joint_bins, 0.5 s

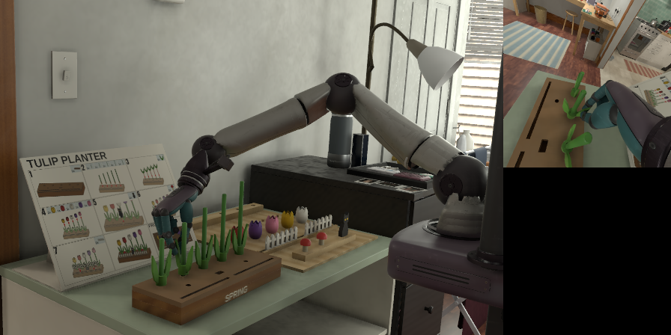R joints 4 62 53 76 -7 41 -44, 519 373 100, -27 11 -96, 24 97 4, 0, tips 15 40 124, 16 55 125, 7 46 63, -10 43 55, -22 42 51. Torso joints 612. Base. Camera -331 1245 495, 60 -78 -17, -79 -61 5

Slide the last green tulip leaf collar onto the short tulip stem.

128 128 128 128 128 128 128 0 129 128 128 128 128 128 128 128 128 128 128 128 128 128 128 128 128 128 128
